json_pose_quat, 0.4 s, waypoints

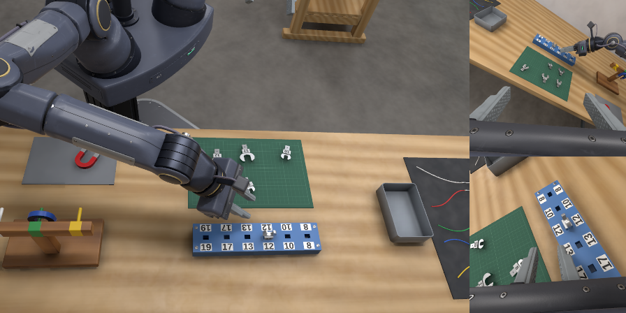R 604 -278 80, 52 39 -76, 34 -91 -24, 29. L 383 85 275, 52 -65 -56, -55 -75 36, 110. Camera 714 -632 806, -23 50 -83, 80 58 13
{"right": {"position": [0.604, -0.278, 0.080], "rotation": [0.168, -0.929, -0.126, -0.305], "gripper": 0.029}, "left": {"position": [0.383, 0.085, 0.275], "rotation": [0.292, 0.861, -0.195, 0.368], "gripper": 0.110}}

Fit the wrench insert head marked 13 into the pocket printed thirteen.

{"right": {"position": [0.650, -0.298, 0.072], "rotation": [0.166, -0.837, -0.276, -0.442]}, "left": {"position": [0.383, 0.084, 0.275], "rotation": [0.292, 0.861, -0.195, 0.369]}}
